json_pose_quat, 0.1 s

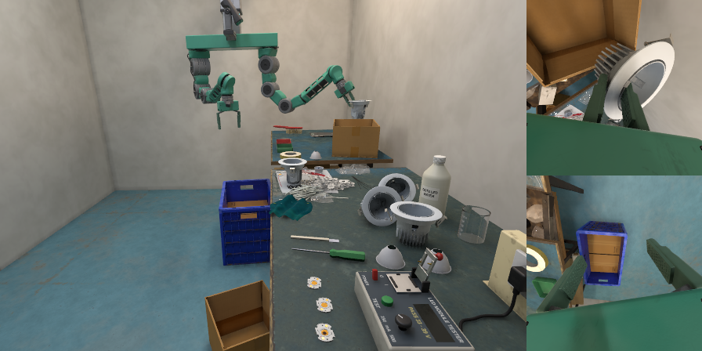R 475 5 243, 0 1 -100, 41 -91 0, 104. L 257 757 323, 31 46 -83, 47 68 56, 23. Base. Camera 2136 238 480, -95 -3 -31, -2 100 -3
{"right": {"position": [0.475, 0.005, 0.243], "rotation": [0.002, -0.978, -0.209, -0.001], "gripper": 0.104}, "left": {"position": [0.257, 0.757, 0.323], "rotation": [0.086, 0.283, 0.913, 0.280], "gripper": 0.023}, "base": [0.000, 0.000, 0.000]}

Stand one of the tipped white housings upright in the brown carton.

{"right": {"position": [0.476, 0.005, 0.244]}, "left": {"position": [0.258, 0.757, 0.324], "rotation": [0.087, 0.283, 0.913, 0.282], "gripper": 0.000}, "base": [-0.021, 0.007, 0.000]}
